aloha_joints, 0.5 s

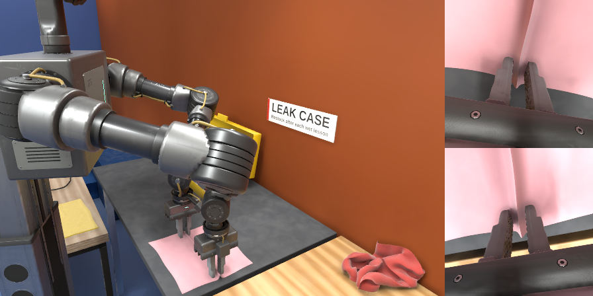R joints 81 23 -121 105 -58 -17 55, 433 -185 814, 1 0 -100, 91 41 1, 17. L joints 77 -5 -119 102 -66 -18 130, 349 5 814, 0 0 -100, -91 -40 0, 16. Torso joints 808. Base. Camera 346 -879 1427, 14 93 -34, 99 -14 1
[1.349, -0.087, -2.071, 1.782, -1.145, -0.315, 2.273, 0.14, 1.413, 0.402, -2.108, 1.828, -1.017, -0.290, 0.965, 0.15, 0.808, 0.000, 0.000, 0.000]

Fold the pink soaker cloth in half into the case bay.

[1.346, -0.081, -2.073, 1.782, -1.139, -0.320, 2.266, 0.10, 1.410, 0.404, -2.107, 1.814, -1.011, -0.278, 0.950, 0.11, 0.808, 0.000, 0.000, 0.000]
